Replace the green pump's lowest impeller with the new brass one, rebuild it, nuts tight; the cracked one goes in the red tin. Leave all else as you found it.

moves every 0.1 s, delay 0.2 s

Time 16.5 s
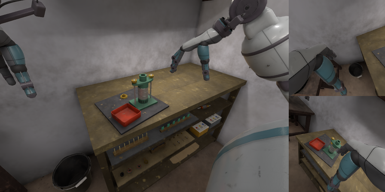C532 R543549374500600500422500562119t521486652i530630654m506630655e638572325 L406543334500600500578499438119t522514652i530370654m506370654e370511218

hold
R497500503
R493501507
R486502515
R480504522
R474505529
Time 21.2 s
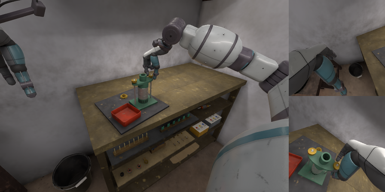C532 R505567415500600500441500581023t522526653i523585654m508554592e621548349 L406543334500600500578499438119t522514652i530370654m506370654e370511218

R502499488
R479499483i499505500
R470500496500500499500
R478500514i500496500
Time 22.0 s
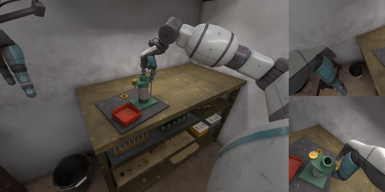C532 R505567418501600500442501581031t524521654i522590655m508554593e620548350 L406543334501600500578499438119t522514652i530370654m506370654e371511218

R495500474e506501495
R475500477
R469500496
R480500516t501499500i501495500
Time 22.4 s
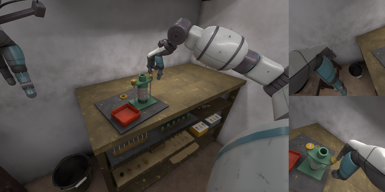C532 R508567412500600501442499581027t521527654i521594655m508554593e622549348 L406543334500600500578500438119t522514652i530370654m506370654e370511218

R505500526
R525500523i500499500
R531500505t498504499
R520500485t498505499
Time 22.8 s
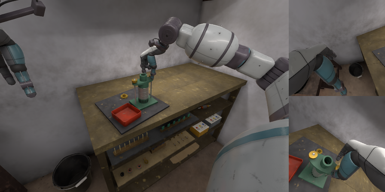C532 R503567416501600500441501581029t524523654i522589655m508554593e619546351 L406543334501600500578499438119t522514652i530370654m506370654e371511218

R496500474t499502500
R475499477
R469500496
R479501515
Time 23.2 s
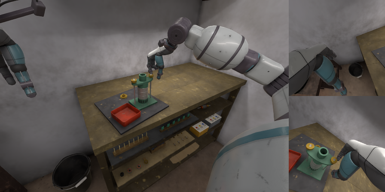C532 R508567412500600501442499581027t521527653i521594655m508554593e622549348 L406543334500600500578500438119t522514652i530370654m506370654e370511218

R504501526t500499500
R525500523
R532500505t498504499
R521500485t499505499e518511484
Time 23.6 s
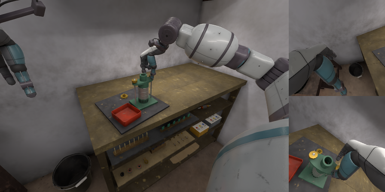C532 R503567416501600500441501581029t524523654i522590655m508554593e619546351 L406543334501600500578499438119t522514652i530370654m506370654e371511218

R496499474t500502500
R475499477
R469500496
R479501515
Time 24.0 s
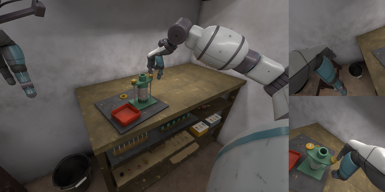C532 R510567413499600500442499581026t521527653i522591655m508554593e623550346 L406543334500600500578500438119t522514652i530370654m506370654e370511218

R504500526
R522500523
R517500505
R501501488t498505499
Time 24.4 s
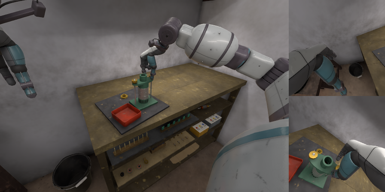C532 R503567416501600500441501581028t524523654i522590655m508554593e619546351 L406544334501600500578499438119t522514652i530370654m506370654e371511218

R494501486
Rt500500499
R500500499t500499500
hold
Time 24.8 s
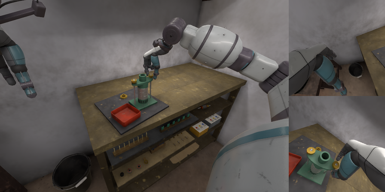C532 R506567415500600500442500581024t521527653i522589655m508554593e621548349 L406543334500600500578499438119t522514652i530370654m506370654e370511218

hold
R502500500
R512500500
R519499498
